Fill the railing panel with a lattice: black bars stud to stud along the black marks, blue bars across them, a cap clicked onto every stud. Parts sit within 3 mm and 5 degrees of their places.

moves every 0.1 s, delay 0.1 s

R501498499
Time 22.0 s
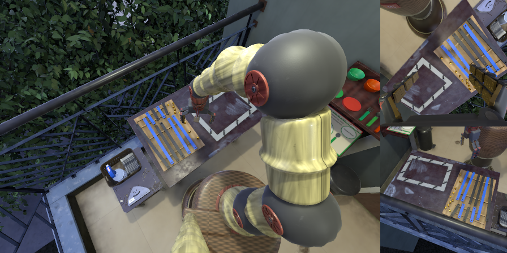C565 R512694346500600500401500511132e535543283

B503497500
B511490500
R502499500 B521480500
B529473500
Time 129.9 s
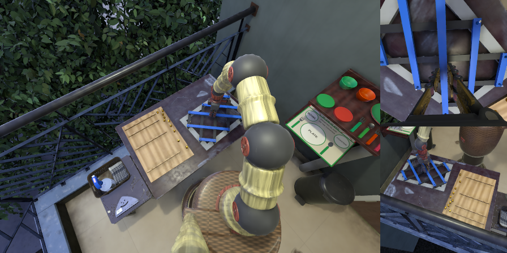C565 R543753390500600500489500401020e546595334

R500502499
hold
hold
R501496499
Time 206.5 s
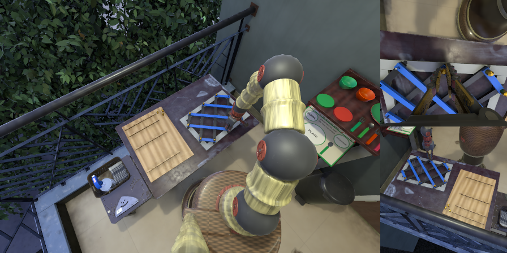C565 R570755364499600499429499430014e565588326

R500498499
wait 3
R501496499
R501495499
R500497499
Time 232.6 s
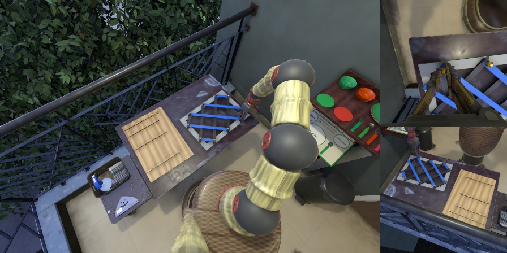C565 R596754385500600500417499444014e579597330

R500499499
hold
hold
R500503499
R500507499
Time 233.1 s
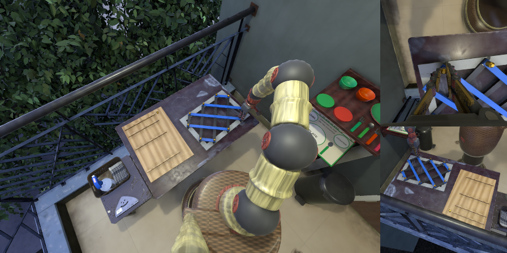C565 R596755385500600500417500444014e579598331

R500509499
R500509500
R500510499
R500509499
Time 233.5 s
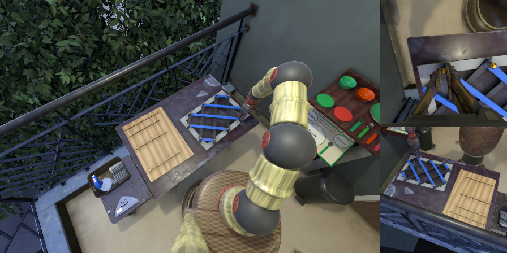C565 R597756386500600499417500444014e580599333

R500505499
R499501499
R499498499
R500497499
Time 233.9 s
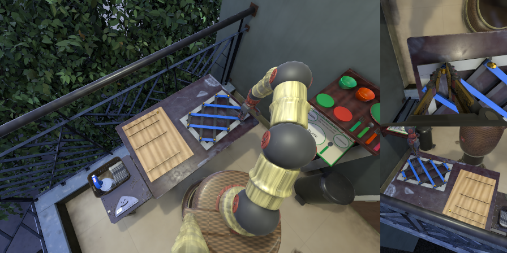C565 R596756386500600499417500444014e579598332

hold
hold
hold
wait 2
R500497500500500500510
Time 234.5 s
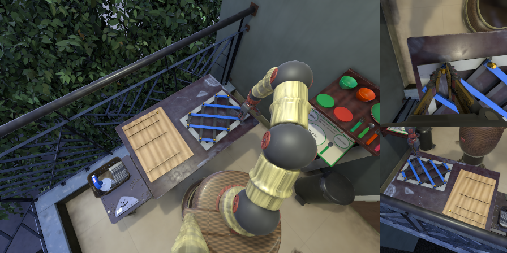C565 R596756385500600499417500444014e579598331

R500497500500500500509
hold
hold
R499498499
R499499498
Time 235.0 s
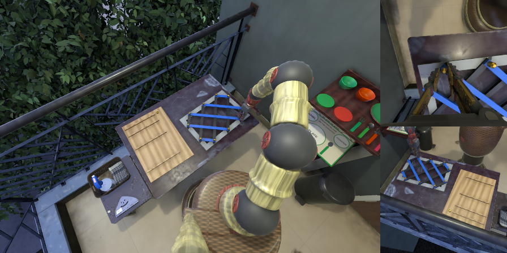C565 R596756385500600500417500444023e579598331

hold
hold
hold
R499491499
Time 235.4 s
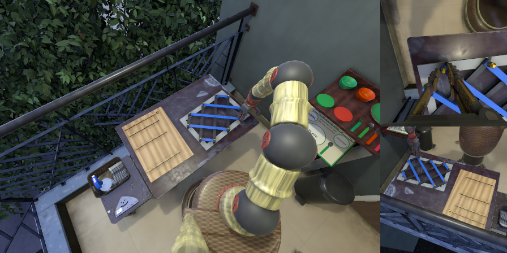C565 R596756385500600499417500444023e579598331

R497483500501501500500
R485476501501504500500
R470475501500508500503
R456482504499512500500
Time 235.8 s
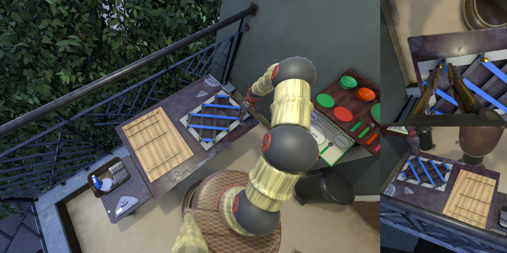C565 R589748386500600500414500449023e574591329

R448493505499515500500
R445499505500516500500
R445498505500516501500
R445497504500516501500
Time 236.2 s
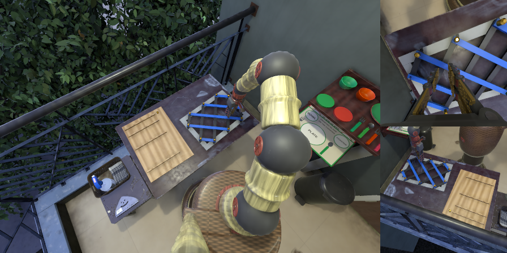C565 R567746388500600500404500471026e560589330

R445498504500516501500
R445498504501516501500
R446498504501516501500
R446498505500516501500
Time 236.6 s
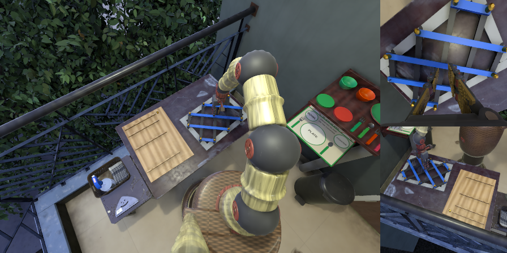C565 R543746390501600500400501494026e546589331

R446499505500516501500
R445499504500516501500
R446499504500516501500
R446497505500516501500
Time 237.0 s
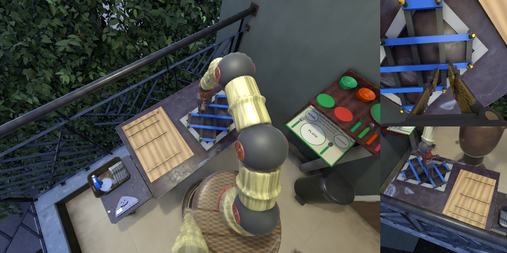C565 R519746393501600500402501519026e532592331

R446498504500515501500
R446498504501515501500
R446498504501516501500
R446497504500516501500
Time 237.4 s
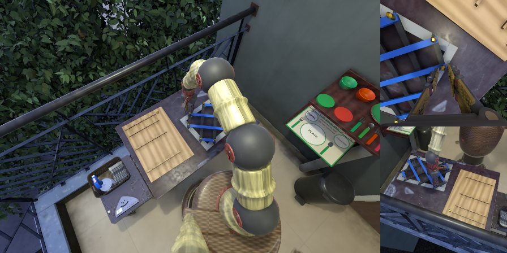C565 R496746395501600500409501541026e519596330

R446498504500516501500
R446498505500516501500
R446498504500516501500
R446498504501516501500
